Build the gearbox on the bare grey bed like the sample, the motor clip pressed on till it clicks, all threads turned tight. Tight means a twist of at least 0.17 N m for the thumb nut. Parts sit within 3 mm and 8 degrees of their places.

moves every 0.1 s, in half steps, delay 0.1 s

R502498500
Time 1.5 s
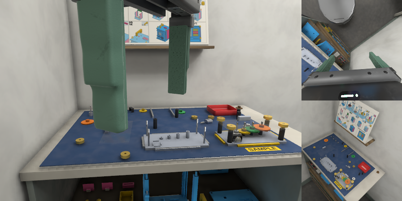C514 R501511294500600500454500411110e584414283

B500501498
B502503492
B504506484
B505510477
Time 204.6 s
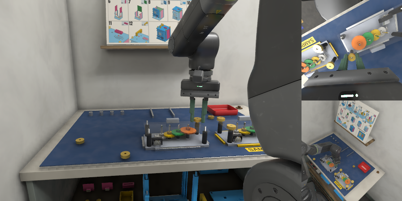C514 R538554393500600500406500534022e542438321

R502500500500614500500
R502500500500612500500
R504500501500612500500
R504500501500614500500
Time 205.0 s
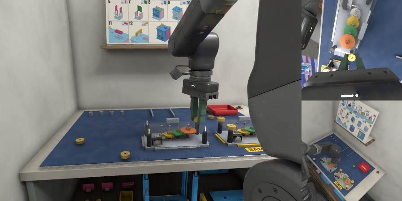C514 R538554393500600500462500593022e542438321

R504500501500614500500
R504500501498614500500
R504500499498614500500
R502500498500606500500
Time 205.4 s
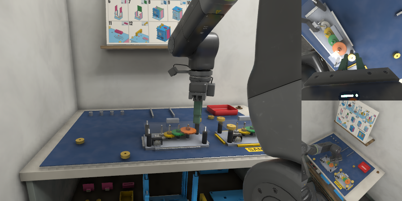C514 R538554394500600500544500590022e542438321

R502500498500568498500
hold
hold
R502500498500500500500
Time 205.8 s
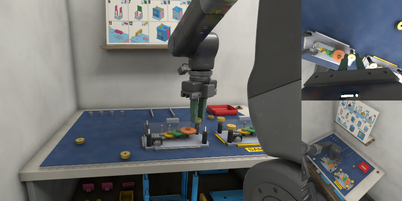C514 R538554394500600500582500557022e542438321

hold
R502500498500500500510
R502500498500502500508
R502500498500494500500
R502500498500454500500
R502500498500410500500
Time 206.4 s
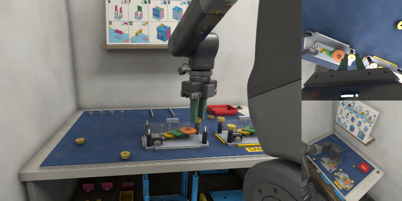C514 R538554394500600500582500557028e542438321

R502498500500390500500
R500498500500386500500
R500500498500384500500
R500500498500384500500
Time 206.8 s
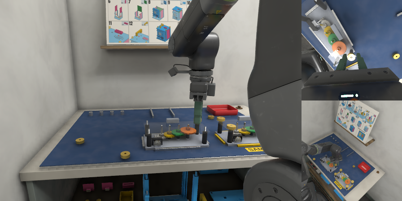C514 R538554394500600500522500598030e542438321

R500498500500384500500
R500498500500384500500
R500500498500386500500
R500500498500386502500
